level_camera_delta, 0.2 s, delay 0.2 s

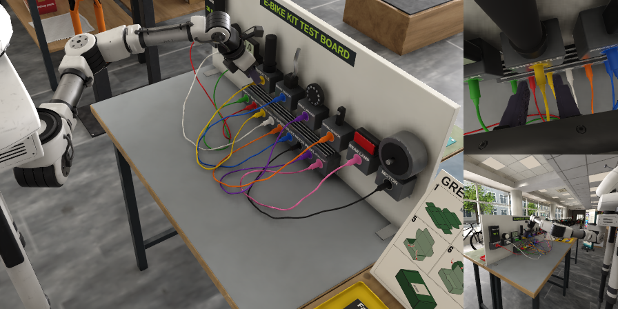R 63 846 1291, 44 86 27, 53 0 -85, 32. Base. Camera 1036, 0 67 75, 100 0 0

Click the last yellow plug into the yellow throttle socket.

R447442458500500500549 B500500500
